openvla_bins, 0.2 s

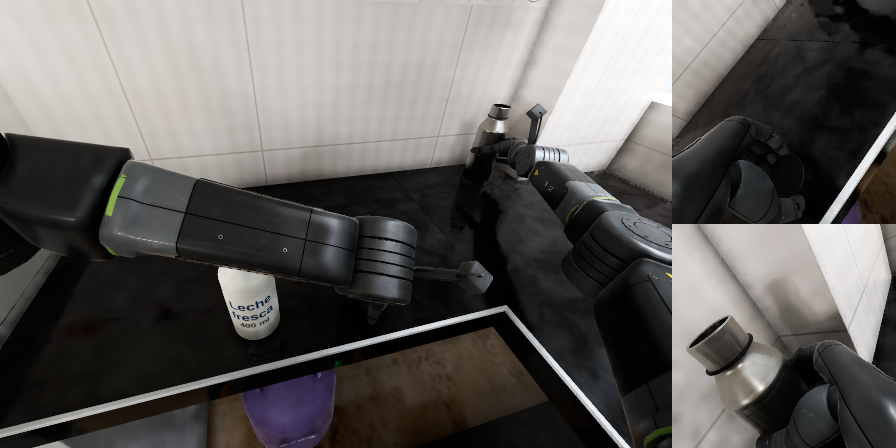R 422 -215 800, -48 -22 85, 86 -29 41, 64, tips 15 2 125, 21 80 125, 4 81 125, -12 82 121, -27 78 109. L 60 124 466, -3 78 62, -13 61 -78, 42, tips 15 -18 124, 21 -76 125, 3 -74 125, -12 -68 122, -27 -71 109. Camera 408, 3 -78 -62

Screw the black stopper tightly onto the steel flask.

120 121 114 128 121 122 130 128 128 128 128 128 128 128 128 128 128 128 128 128 128 128 129 110 115 128 128 128 72 128 128 128 128 128 128 128 128 128 128 128 128 128 128 128
